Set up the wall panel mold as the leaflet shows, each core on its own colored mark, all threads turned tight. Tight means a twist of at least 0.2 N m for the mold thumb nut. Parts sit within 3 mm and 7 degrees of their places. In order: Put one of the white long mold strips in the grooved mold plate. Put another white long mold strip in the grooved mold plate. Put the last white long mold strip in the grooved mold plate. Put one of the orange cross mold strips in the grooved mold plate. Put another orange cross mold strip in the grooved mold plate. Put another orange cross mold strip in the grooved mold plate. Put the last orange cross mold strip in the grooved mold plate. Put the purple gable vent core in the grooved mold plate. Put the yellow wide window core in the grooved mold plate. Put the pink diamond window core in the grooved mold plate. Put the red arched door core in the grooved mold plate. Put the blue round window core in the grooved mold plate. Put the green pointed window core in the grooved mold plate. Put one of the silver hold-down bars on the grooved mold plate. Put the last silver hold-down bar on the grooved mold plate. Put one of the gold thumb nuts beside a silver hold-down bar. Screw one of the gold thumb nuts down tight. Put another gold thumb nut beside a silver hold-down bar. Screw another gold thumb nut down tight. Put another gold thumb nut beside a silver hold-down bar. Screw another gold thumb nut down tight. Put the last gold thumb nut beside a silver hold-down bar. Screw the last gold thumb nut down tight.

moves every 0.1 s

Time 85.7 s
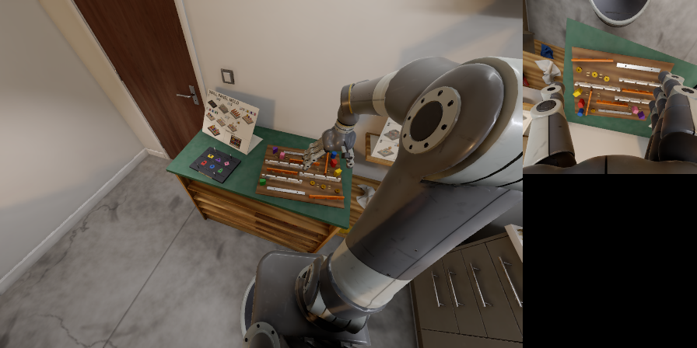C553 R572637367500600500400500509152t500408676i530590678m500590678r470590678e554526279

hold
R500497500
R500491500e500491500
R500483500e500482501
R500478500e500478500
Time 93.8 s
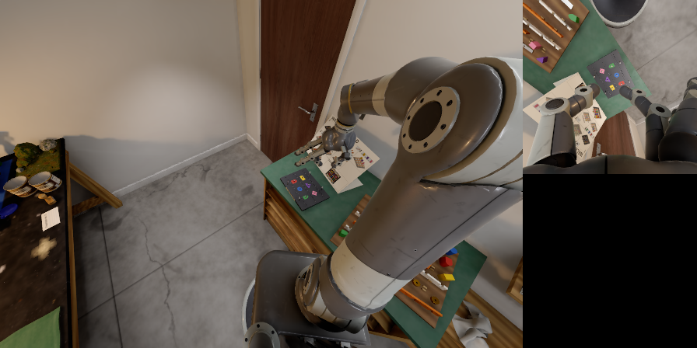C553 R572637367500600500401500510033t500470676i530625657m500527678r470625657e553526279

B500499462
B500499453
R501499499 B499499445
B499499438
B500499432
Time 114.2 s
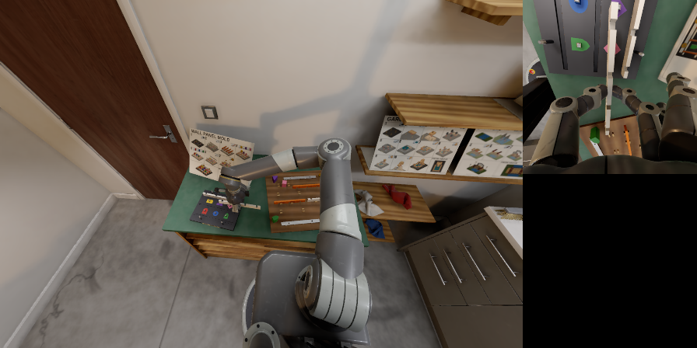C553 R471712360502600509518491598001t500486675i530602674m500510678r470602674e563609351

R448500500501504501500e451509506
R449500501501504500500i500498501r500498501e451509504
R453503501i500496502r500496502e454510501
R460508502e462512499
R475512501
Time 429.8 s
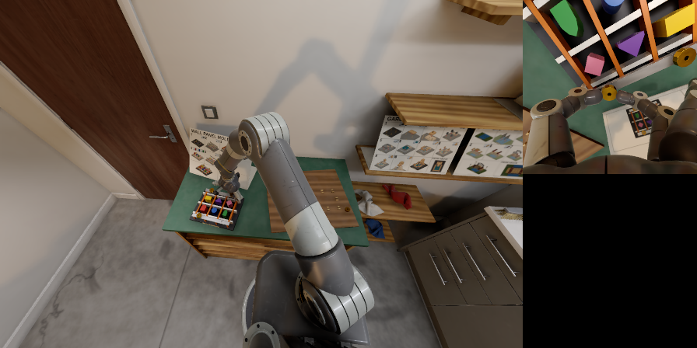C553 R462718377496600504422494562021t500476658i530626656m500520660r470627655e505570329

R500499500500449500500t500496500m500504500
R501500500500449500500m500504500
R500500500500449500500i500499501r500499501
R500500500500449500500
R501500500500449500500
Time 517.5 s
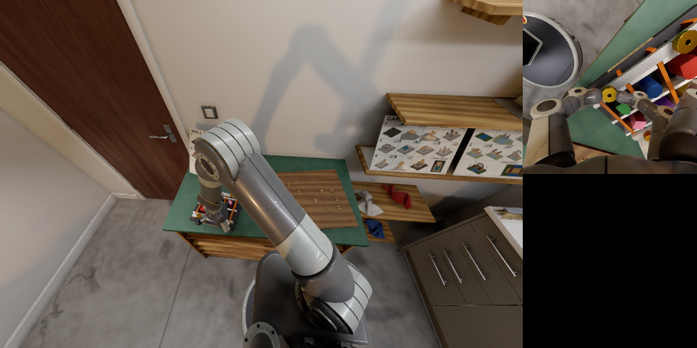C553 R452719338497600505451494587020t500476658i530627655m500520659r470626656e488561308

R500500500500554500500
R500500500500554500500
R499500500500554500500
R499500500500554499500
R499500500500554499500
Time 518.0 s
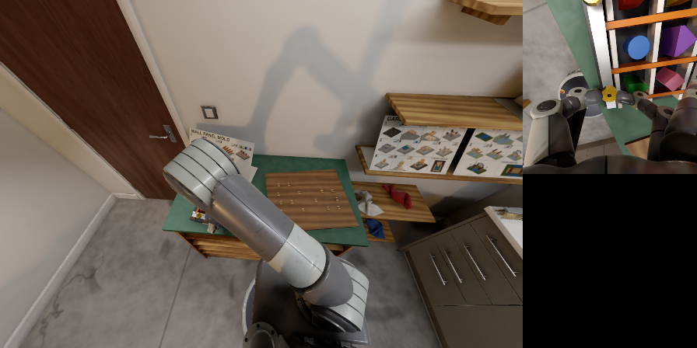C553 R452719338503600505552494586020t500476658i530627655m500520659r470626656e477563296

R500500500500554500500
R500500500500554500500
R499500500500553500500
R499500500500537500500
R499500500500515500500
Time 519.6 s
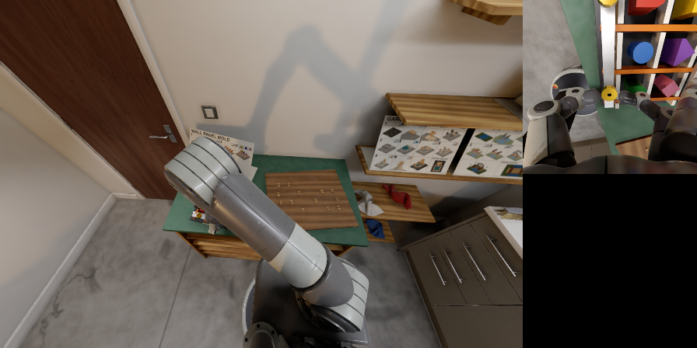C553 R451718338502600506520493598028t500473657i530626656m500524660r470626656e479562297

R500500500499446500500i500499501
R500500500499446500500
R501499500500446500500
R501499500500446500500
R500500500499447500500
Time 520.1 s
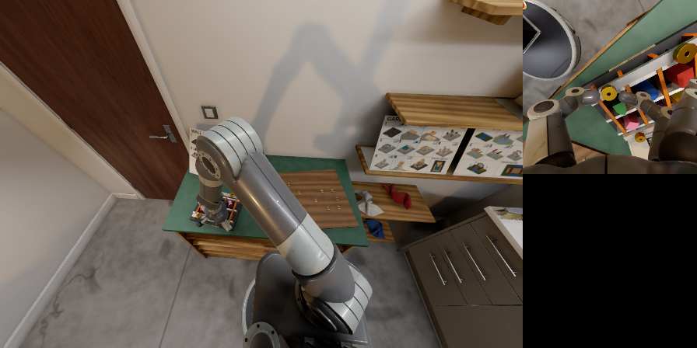C553 R451718338496600505424494565029t500472657i530625657m500525660r470625656e490560309

R500500500499447500500
R500500500500446500500
R501500500500446500500
R500500500499446500500
R500500500499448500500
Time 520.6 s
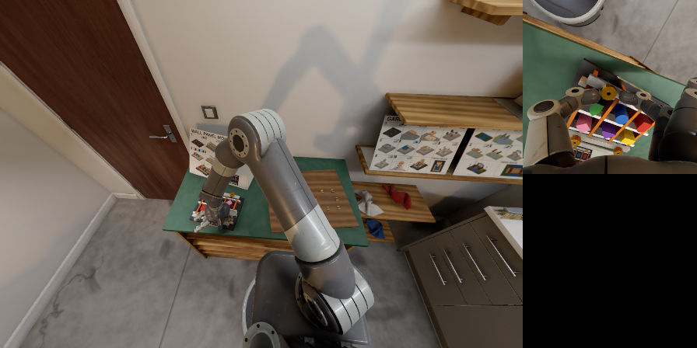C553 R451718337495600499406494466029t500472657i530625657m500525660r470625656e503564323

R501501500500449500500
R501500500500449500500
R500500499500448500500
R500500500500448500500
R501501500499449500500
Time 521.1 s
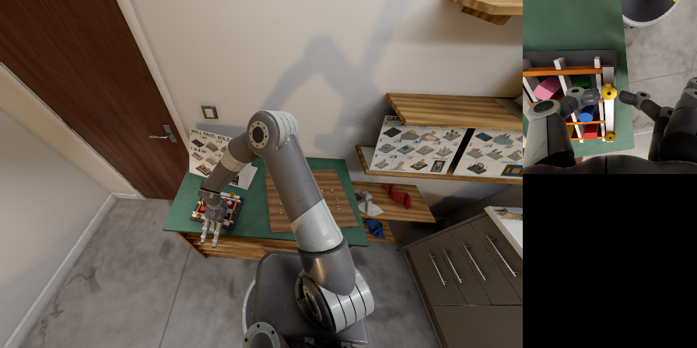C553 R451718337498600495478494403029t500472657i530625657m500525660r470625656e511570332

R500500500500465500500
R500500500500486500500
hold
hold
R501503500t500502500m500499500
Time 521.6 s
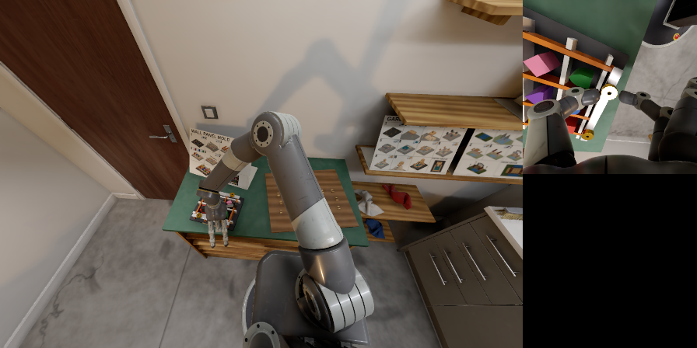C553 R451718337500600494511494401029t500472657i530625657m500525660r470625656e513572334

R501504500t500505500m500496500
R500503500500500500500
Rt500504500m500496500
Rt500501500i500499501m500496499r500499501
R500500499500502500500t500506497i500496503m500488494r500496504
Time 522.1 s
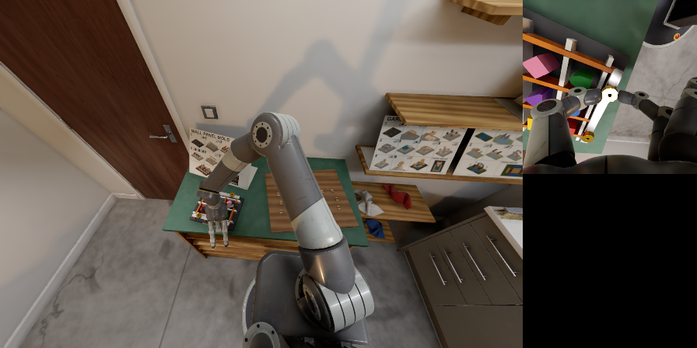C553 R451719337500600494510494401023t500476658i530625657m500522660r470625657e512573334

Rt500511494i500492506m500480489r500492507
Rt500513493i500492506m500478488r500491508
Rt500514493i500492506m500478489r500492507
Ri500492506r500491507
R500501500i500507494r500505496
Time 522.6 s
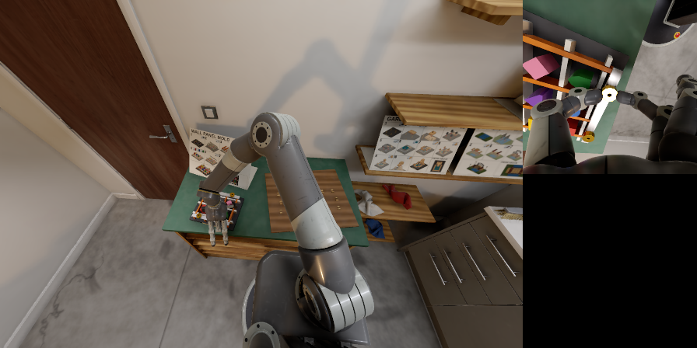C553 R451719337500600494509494401020t500476658i530613666m500520659r470613667e512573334

Ri500511491r500506495
Rr500505496
Rr500505495
Rt500514492i500503497r500507494
Rr500507493
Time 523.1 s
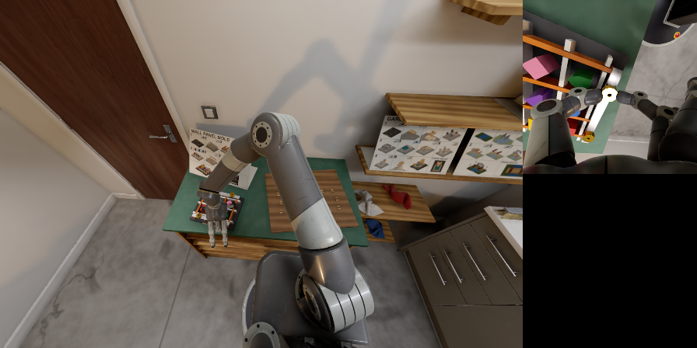C553 R451719337500600494509494401020t500476658i530625656m500520659r470624658e512573334

hold
hold
hold
hold
R500501500500521500500
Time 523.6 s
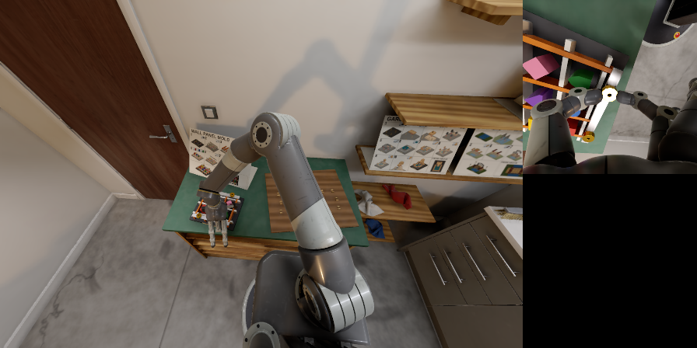C553 R451719337500600494505494400020t500476658i530626655m500520659r470621660e512573334

R500501500500543500500
R500501500500551500500
R500501500500552500500
R500501500500552500500
R499501500500552500500
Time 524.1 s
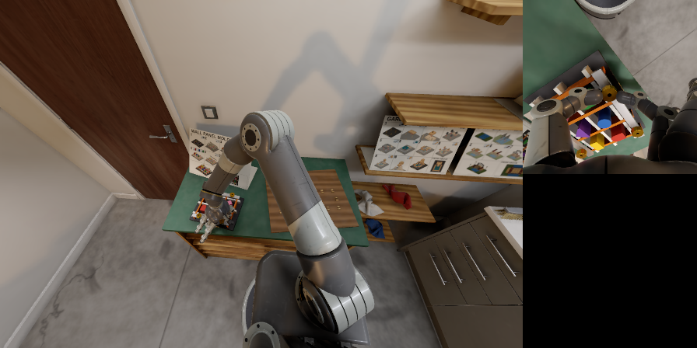C553 R451719337495600497420494441020t500476658i530626655m500520659r470621660e507567328

R499501500500553500500
R499501500500554500500
R499501500500554500500
R499501500500554500500
R499501500500554500500
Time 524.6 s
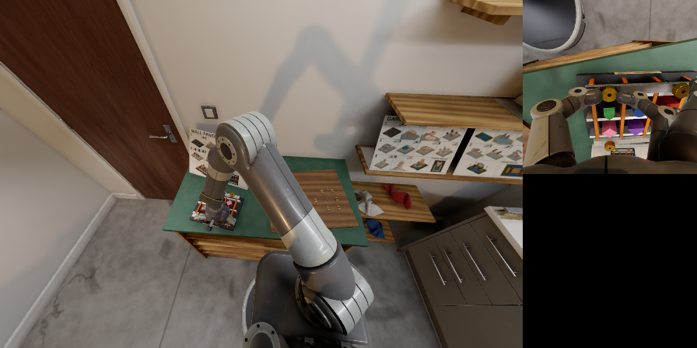C553 R451719337494600502409494540020t500476658i530626655m500520659r470621660e495562316

R499501500500554500500
R499501500500554500500
R499501500500554499500
R499501500500554499500
R499501500501554500500
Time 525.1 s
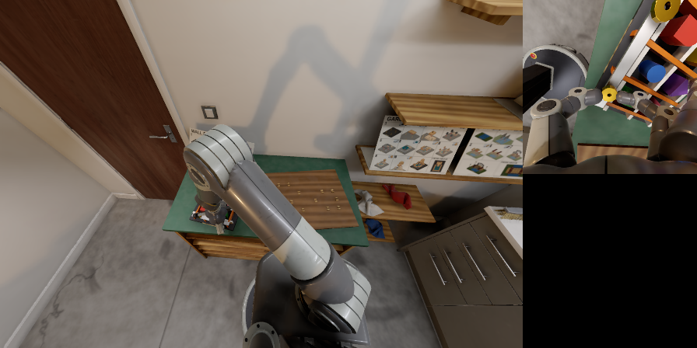C553 R452719338500600506490494599020t500476658i530626655m500520659r470621660e484562304

R499500500501554500500
R499500500500555500500
R499501500500555500500
R499501500500554500500
R499500500500554500500
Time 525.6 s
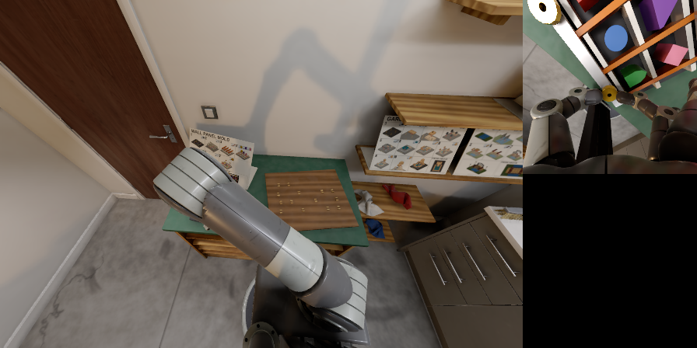C553 R452719338505600503582494558020t500476658i530626655m500520659r470621660e474565292

R499500500500554500500
R499500500500539500500
R499500500500516500500
R499500500500503500500
hold
hold
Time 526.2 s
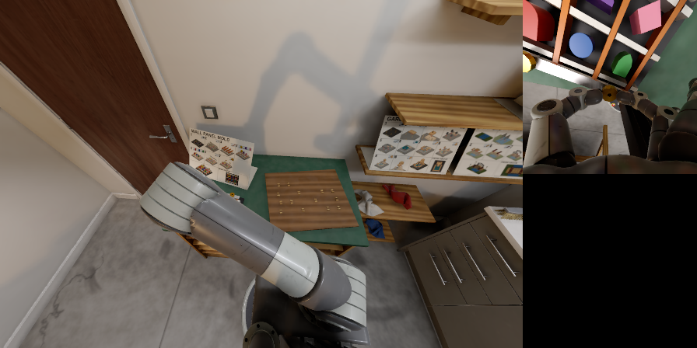C553 R452719337506600501599494514020t500477658i530626655m500520659r470621660e469568287

hold
hold
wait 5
R499498501t500507496m500488495r500503498
R500496501500496500500t500499500m500499500r500501500
R500496501500478500500t500498500m500501500
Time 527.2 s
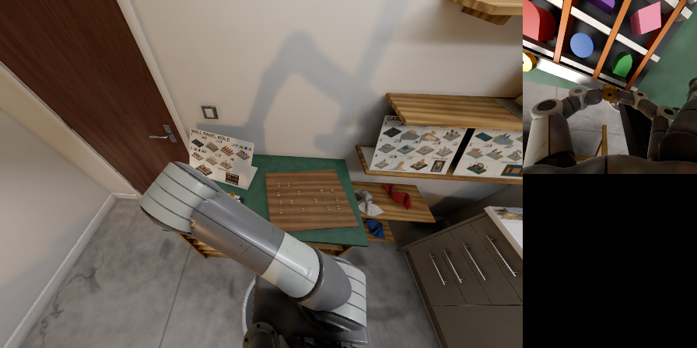C553 R452719337506600501598494516020t500477657i530626655m500520660r470622659e470567287

R500499500500459500500t500497500m500503500r500499501
R500500500500451500500t500495500m500505500
R501500500500450500500i500500501r500501499
R500499500500451500500t500498500i500499501r500503498
R500500500500451500500r500503497
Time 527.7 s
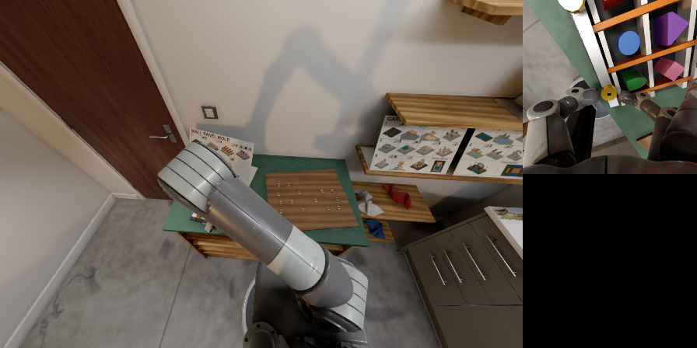C553 R452718338503600505549494587029t500472657i530627655m500525660r470621660e477563294

R500500500500451500500m500501500
R500500500500452500500i500504497
R501500500499452500500i500505496
R501500500499451500500r500501499
R500499500500451500500i500501499
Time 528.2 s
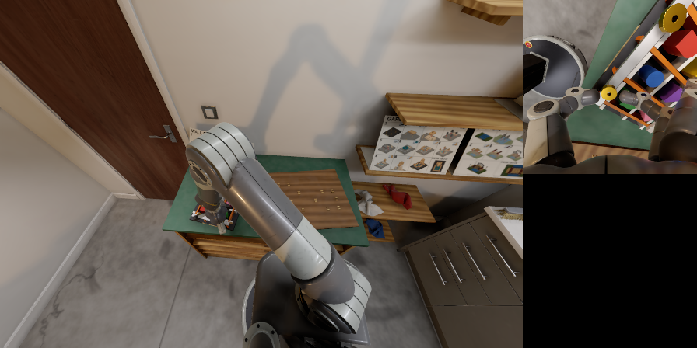C553 R452719338498600505457494590030t500472657i530625657m500526660r470624657e486561305

R500499500500455500500
R500500500500473500500
R500500500500492500500
R500500500
hold
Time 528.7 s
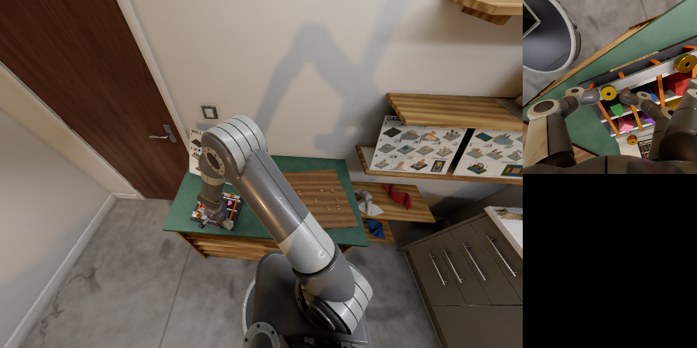C553 R451718338496600504423494563030t500472657i530625657m500526660r470625657e491561310

Rt500504500m500496500
R500504500t500505500m500495500
R500507500
R500505500500499500500t500499500m500495500
Rt500500499m500497499r500499501
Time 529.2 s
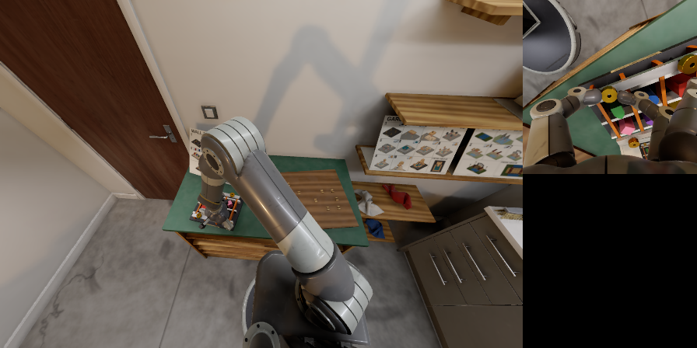C553 R451720338496600504423494563023t500475657i530625657m500522660r470625657e490562311

Rt500506497i500496503m500488494r500494505
R500501500500502500500t500513494i500493506m500481489r500493506
Rt500514494i500493506m500479488r500492506
Rt500515494i500492506m500479489r500492506
Ri500492506r500492506
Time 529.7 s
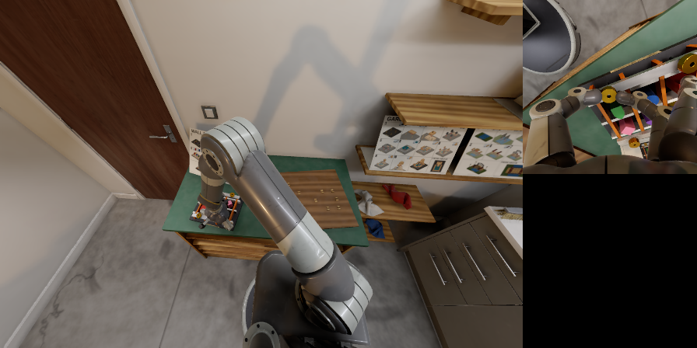C553 R451720338496600504424494564020t500476657i530617663m500519659r470616664e490562311

Ri500492506r500492505
Ri500492505m500478488r500492505
Ri500511491r500512490
Ri500511491r500513491
R500501500i500513490r500512491
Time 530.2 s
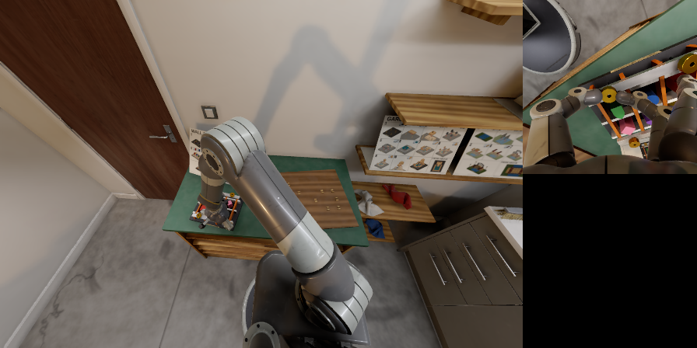C553 R451720338496600504424494564020t500476657i530617663m500520659r470618662e490562311

Ri500508493r500506495
Ri500506495r500506495
Rr500504497
Rr500503498
hold
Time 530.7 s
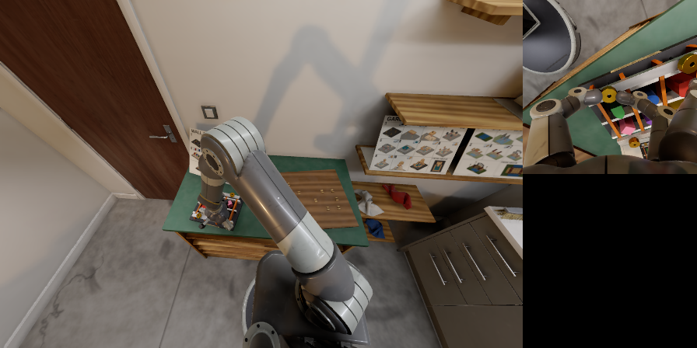C553 R451720338496600504423494564020t500476657i530626655m500520659r470626655e490562311

hold
hold
R500501500500521500500
R500501500500542500500
R500501500500550500500
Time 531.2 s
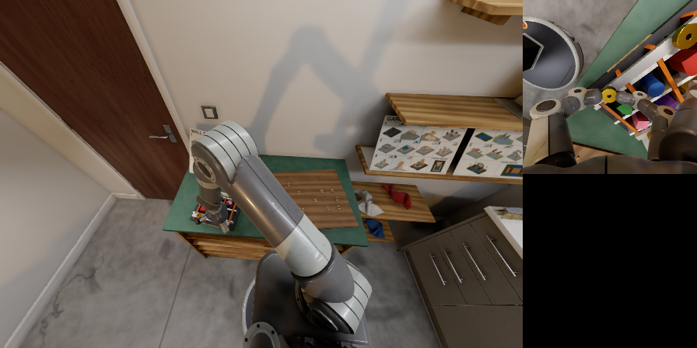C553 R452720338498600505455494589020t500476657i530626655m500520659r470626656e486562307

R500501500500550501500
R500501500500549501500
R500501500500549500500
R500501500500550499500
R500501500501549499500
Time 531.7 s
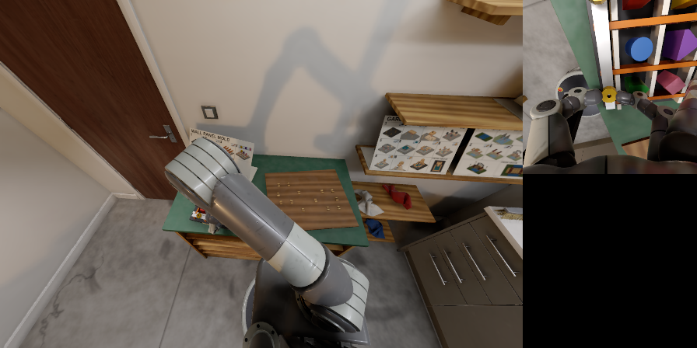C553 R452720338503600504546495588020t500476657i530626655m500520659r470626656e477564297

R500501500501543500500
R499501500501538500500
R499501500500535500500
R500501500500535500500
R501502498500535500500
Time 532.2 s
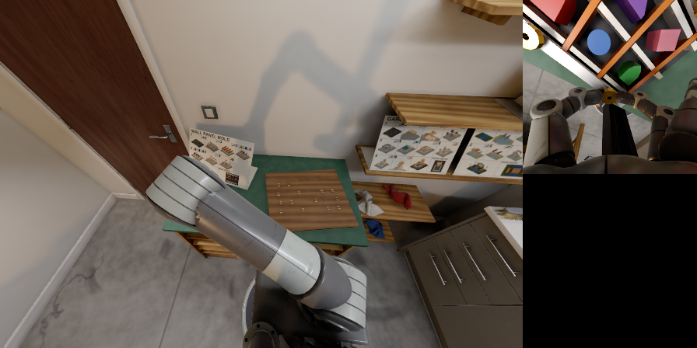C553 R452720338505600502592495538020t500476657i530626655m500520659r470626656e471567289

R501502497500535499500
R500502497500535499500
R500502497500533500500
R500502496500521500500
hold
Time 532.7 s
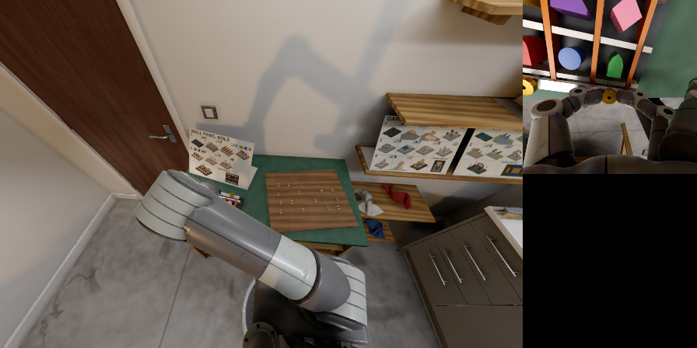C553 R452720338506600499599494488020t500476657i530626655m500520659r470626656e467570284

hold
R499498496t500510495m500483491r500501499
R499495496500497500500t500504499m500494498
R499495496500479500500t500499500m500501500r500501500
R499497497500464500500t500498500m500502500
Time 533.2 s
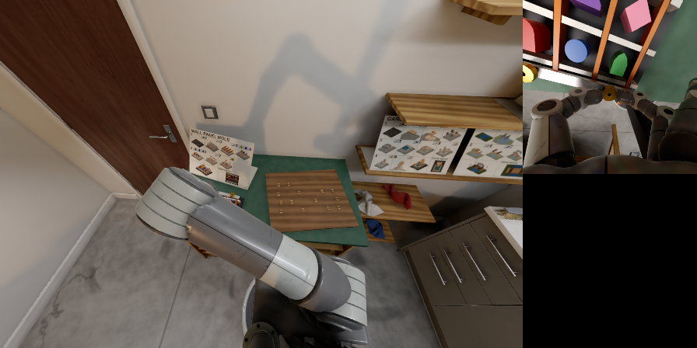C553 R452718338506600500599494510020t500476658i530626655m500520660r470625656e468569285

R500499499500473500500t500496500m500503500
Rt500496500m500504500
R500500500500499500500i500499501m500504500r500500501
hold
Rt500506500m500495500
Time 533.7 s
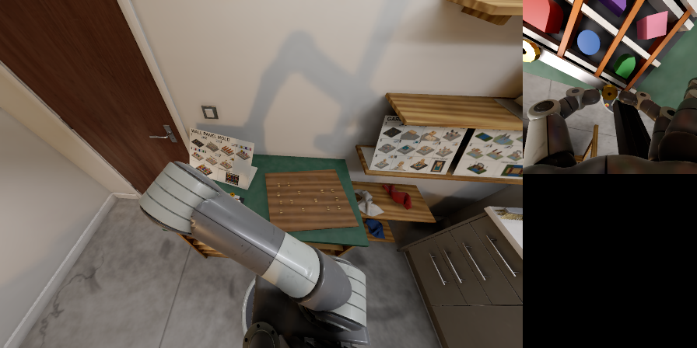C553 R452718338506600501596494526028t500473658i530626656m500525660r470626656e470567286

R500504500t500507500i500499501m500495500
R500507500
R500505500t500499500m500499500
R501504500500499500500t500501499i500497502m500495498r500499501
R501504500500500500500i500495504r500498502
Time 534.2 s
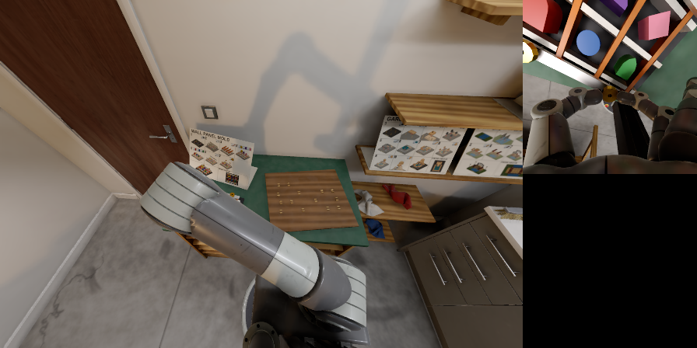C553 R452720338506600501596494526021t500476657i530623658m500521659r470624658e469568287

R501503500500502500500i500494505r500497503
Rm500496500
hold
Ri500498502r500499501
hold
Ri500507494r500505495
R500503500i500508493r500505496
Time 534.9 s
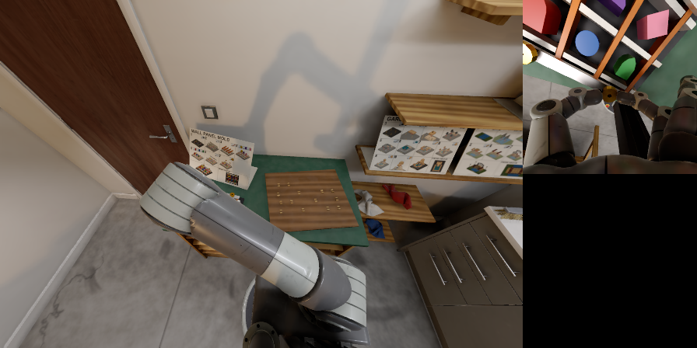C553 R452720338506600502597494525021t500476657i530619662m500521659r470622660e469568287

Rr500505496
Rr500505496
Rr500502498
hold
hold
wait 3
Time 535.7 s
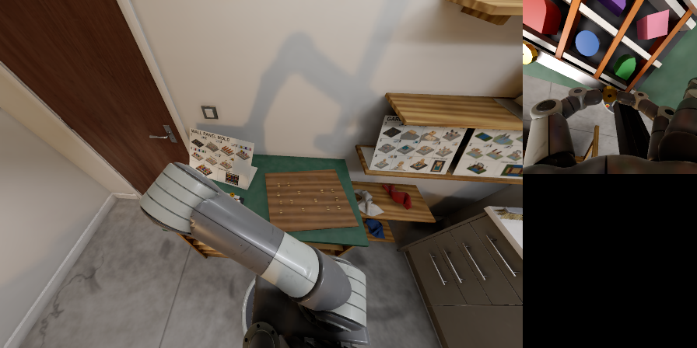C553 R452720338506600502597494525021t500476657i530626656m500521659r470627655e469568287

R500503500500511500500
R500503500500522500500
R500503499499525500500
R500503498499524500500
R500503498500515500500
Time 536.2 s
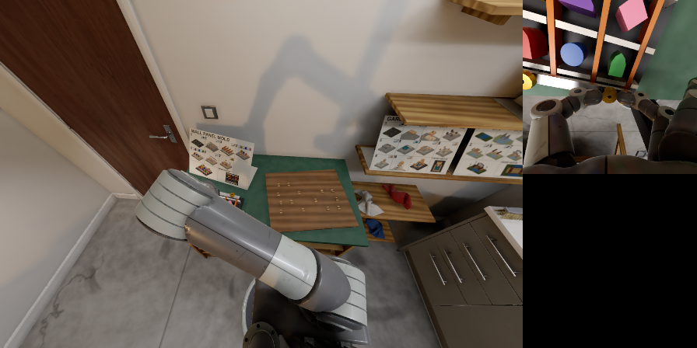C553 R452720338506600499599494491021t500476657i530626656m500521659r470627655e467570284

hold
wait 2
R500501499t500501500m500498500
Rt500500501m500499500
R500501499t500498500m500501500
R500500499t500497500m500503500
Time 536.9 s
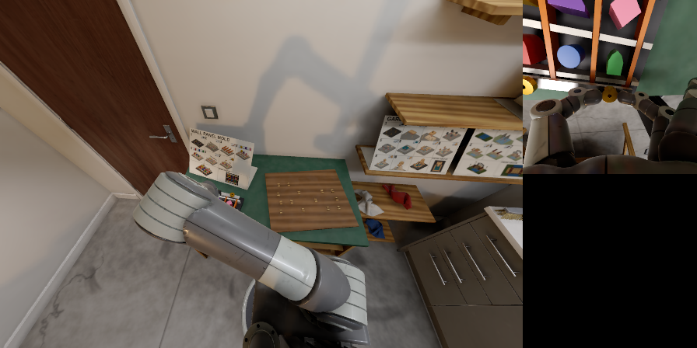C553 R452720337506600499599494487023t500475657i530626656m500522659r470627655e466570284

Rt500495500m500504500
R500498500t500492501m500507500
R500492500t500494500i500499500r500499501
R500486500i500499501
R500479500t500499500r500498501
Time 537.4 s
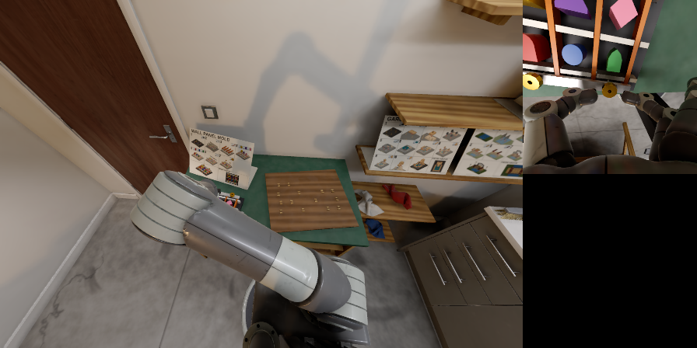C553 R452715337506600499599494487037t500468657i530625656m500529660r470626656e467568282

R501475500r500499501
R501478500t500500501
R500485499m500501501
R500492501
hold
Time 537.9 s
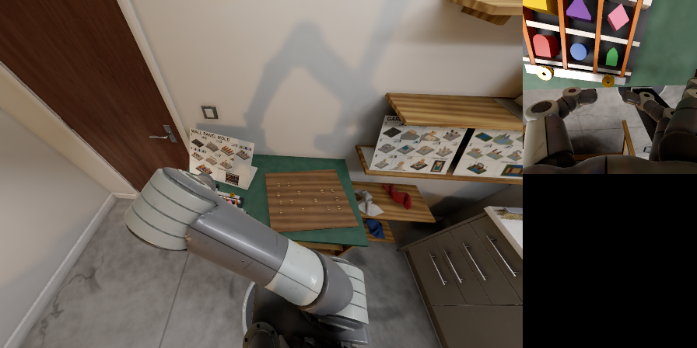C553 R452707338506600499599494487039t500468658i530625657m500530660r470625657e471562279

R500500500
hold
R499499500t500496500m500504500
R497492504t500492506m500512511
R494484510t500485516m500514516
R489476519500500502500t500475517m500520514
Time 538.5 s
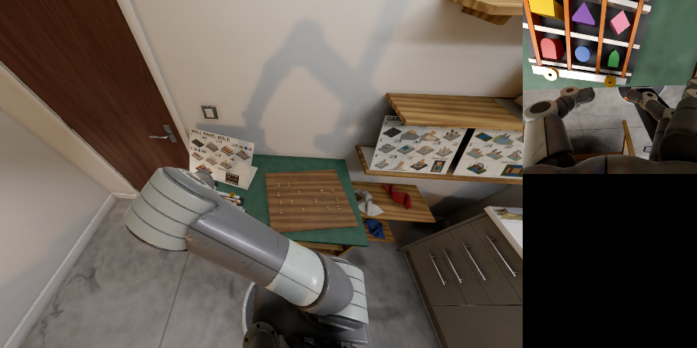C553 R450703340506600499599494487057t500461664i530625657m500541670r470625657e471561278

R485471527500500503500t500477512m500518508
R483469531500500504500m500514503
R483471530501500504500
R486478523
R491486515t500500499
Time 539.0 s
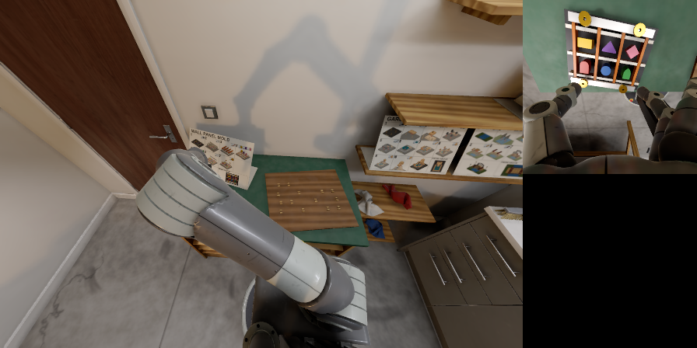C553 R442688354500600500599500487099t500437677i530625657m500560678r470625657e475559283

R495493508
hold
hold
hold
hold
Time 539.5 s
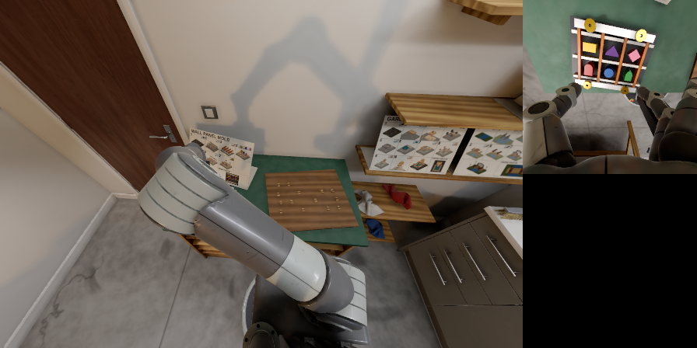C553 R440686356500600500599500487099t500437676i530625657m500560678r470625657e475559284

hold
hold
hold
hold
hold
